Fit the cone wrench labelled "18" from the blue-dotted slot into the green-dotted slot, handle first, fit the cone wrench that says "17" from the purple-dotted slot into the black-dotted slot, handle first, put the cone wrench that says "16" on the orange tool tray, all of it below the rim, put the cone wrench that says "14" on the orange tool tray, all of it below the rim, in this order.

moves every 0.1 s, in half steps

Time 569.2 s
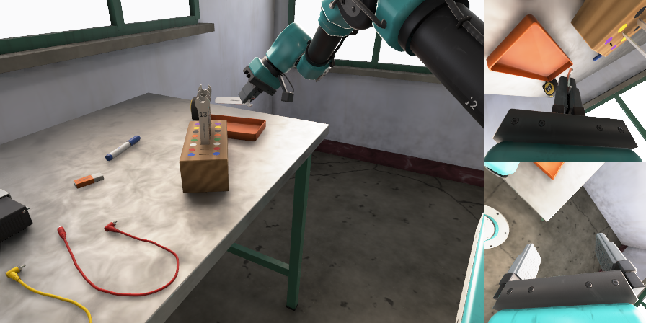C528 R584518498449585513462464585094 L500572472434574509433447448001

L500526530525476493500
L500528530525474493500
L502528530524474495500
L502528528524476495500
L502528528523476493500
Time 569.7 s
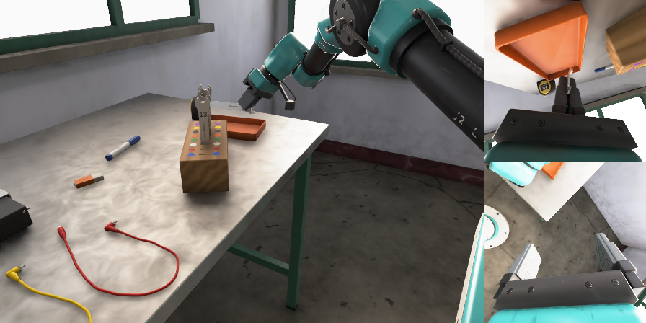C528 R584518498449585513462464585094 L500580480436576511446465423001

L499526526523476493500
L501522524522480495500
L500516518516486496500
L501510510508490497500
L500504504504496500500
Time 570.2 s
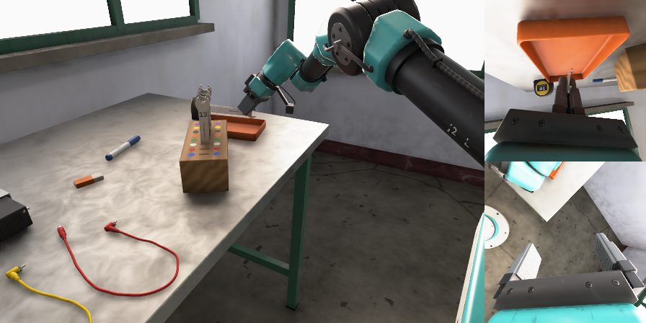C528 R584518498449585513462464585094 L500585485437577512458479412001

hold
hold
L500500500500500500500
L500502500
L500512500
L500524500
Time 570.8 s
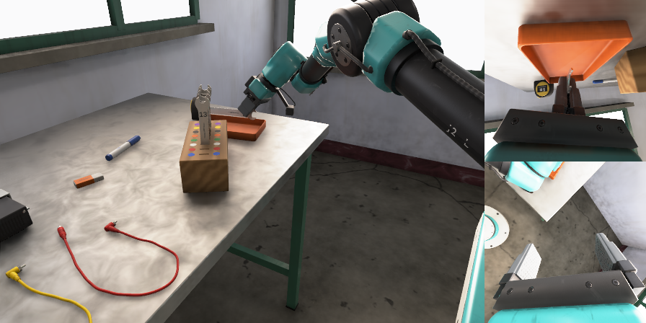C528 R584518498449585513462464585094 L500587485437577512458479412001

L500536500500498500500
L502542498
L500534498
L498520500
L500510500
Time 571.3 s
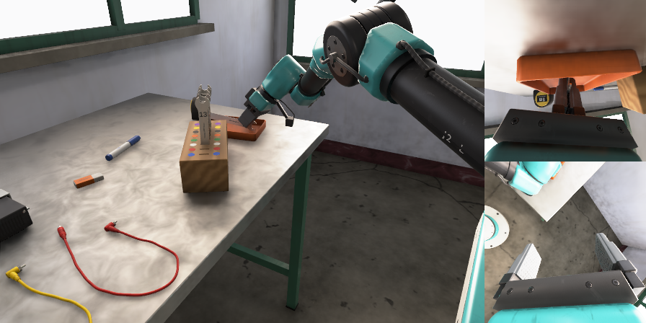C528 R584518498449585513462464585094 L500595485437577512459479411001

L500504500500500500511
L500502500
hold
hold
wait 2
L503496506
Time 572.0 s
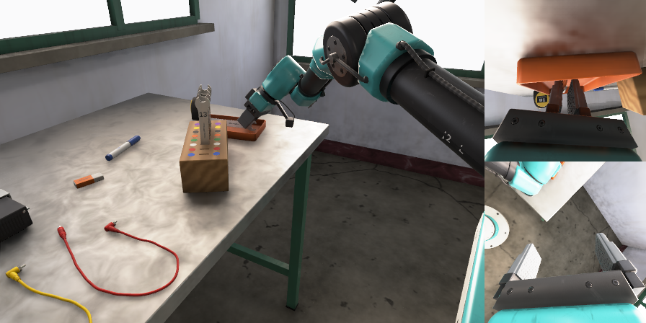C528 R584518498449585513462464585094 L500595485437577512459479411012

L508490513
L510486517
L508480515
L505462511
L503446508
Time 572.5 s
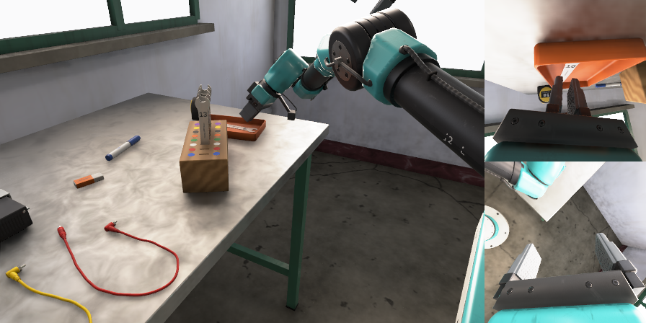C528 R584518498449585513462464585094 L502591488437577512459479411012

L502444504498502500500
L502452500
L500470496496504500500
L497486492492508503500
L496488486485516506500
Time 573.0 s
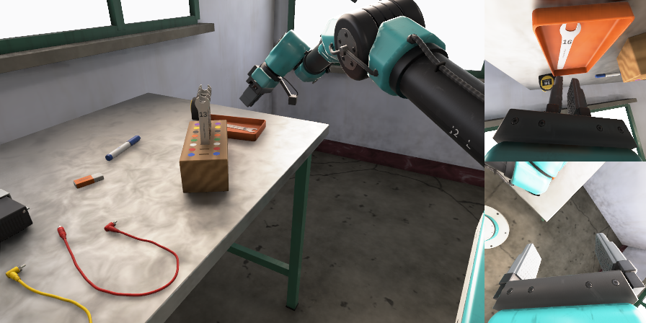C528 R584518498449585513462464585094 L502579488437577511455476414012

L496484482481520506500
L496482480479524507500
L495482478477524507500
L495480478475524507500
L495482478475524507500
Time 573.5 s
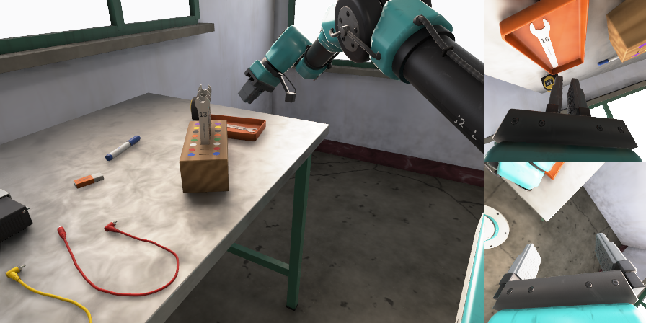C528 R584518498449585513462464585094 L501574483434575509440456433012

L495482478475524507500
L493480479475526507500
L495482476475526507500
L495482476476524505500
L495482478474522505500
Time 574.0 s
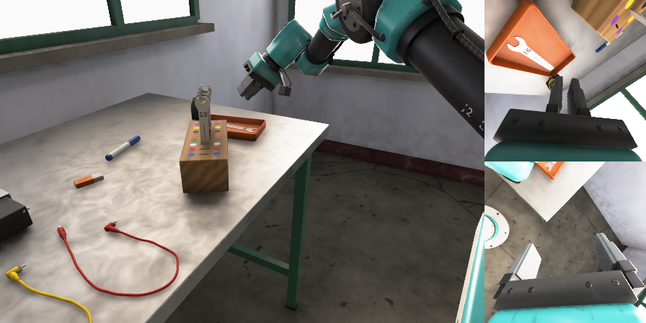C528 R584518498449585513461464585094 L500570477432573508431440458012

L495482478475524507500
L497486478475524507500
L495484476475522507500
L495484476472522505500
L495484478472524505500
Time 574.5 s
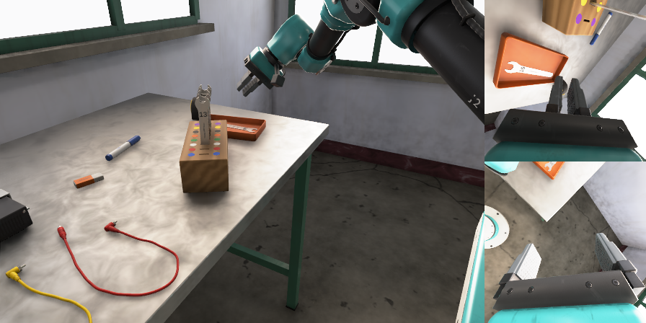C528 R584518498449585513462464585094 L499565470429570505429429494012

L495484478474524505500
L495486478474522505500
L495486476472522505500
L495488476472524505500
L493488479472522505500
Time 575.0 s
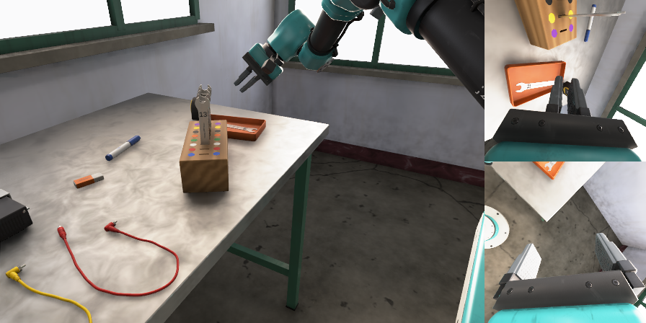C528 R584518498449585513462464585094 L497561464427568504435429528012

L495488478472522505500
L496490480472522505500
L493490479472522505500
L493490479472522505500
L495490478472522503500
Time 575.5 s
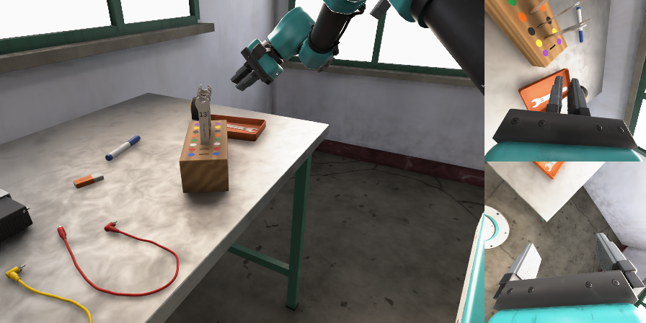C528 R584518498449585513461464585094 L496558458424565502448438559012

L496492480472520503500
L493492479472520505500
L494494481470520506500
L492494481470520504500
L492496481470522504500
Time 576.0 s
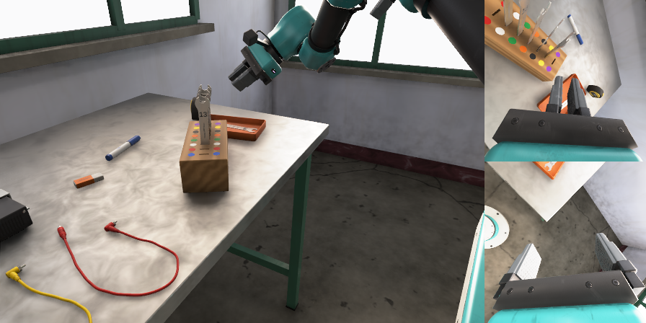C528 R584518499449585513462464585094 L494556452422563499464456582012

L491496479472522503500
L492498481472520503500
L490498481470520504500
L490498483470520504500
L490500483470518504500
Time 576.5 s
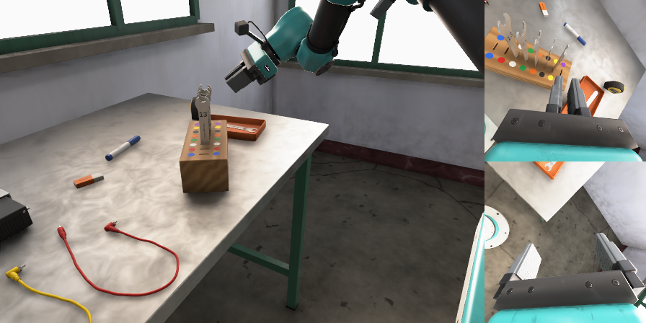C528 R584518498449585513462464585094 L492555448420560498481478596012

L488504483472518503500
L484504486476516503500
L485506490484510502500
L485510494490506501500
hold
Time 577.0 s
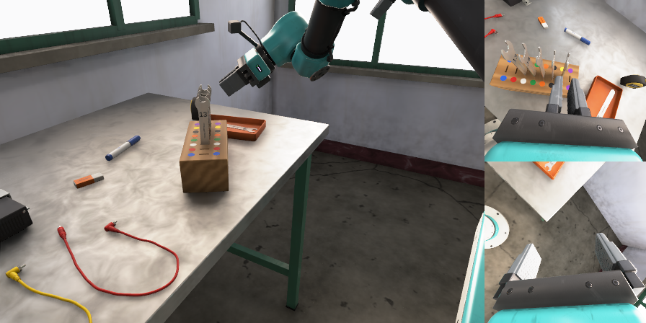C528 R584518498449585513462464585094 L488556444419558497495499600012

hold
hold
hold
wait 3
L490508501
L478518501
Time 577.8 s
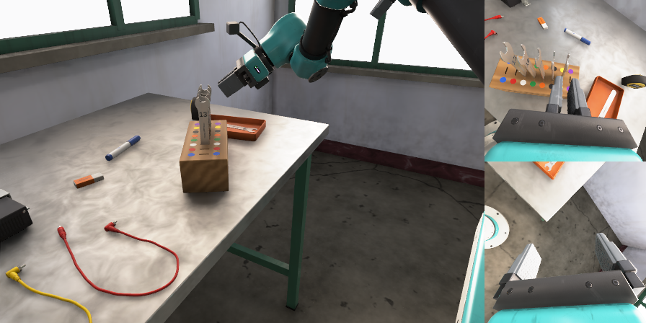C528 R584518498449585513462464585094 L487557444419558497496500600012

L466526498
L462528499
L466526500
L476518501
L486510500
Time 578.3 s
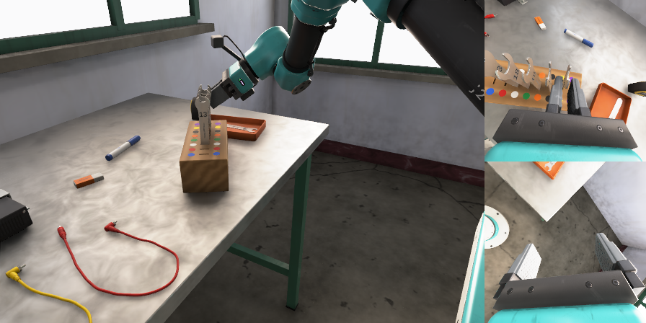C528 R584518498449585513462464585094 L478564443419558496495500600012

hold
hold
L500500500500500500488
hold
hold
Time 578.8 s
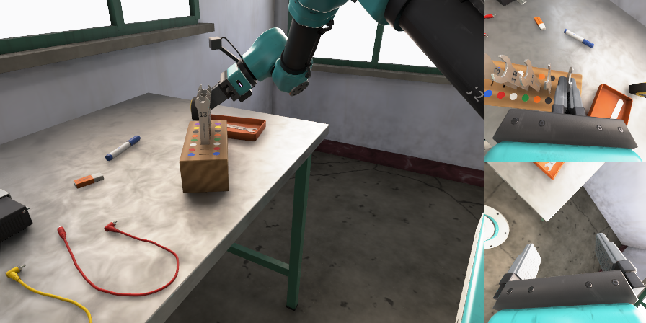C528 R584518498449585513462464585094 L478564443419558496495500600001

hold
hold
L500498500
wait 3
L500488500
L500470500
L500448500
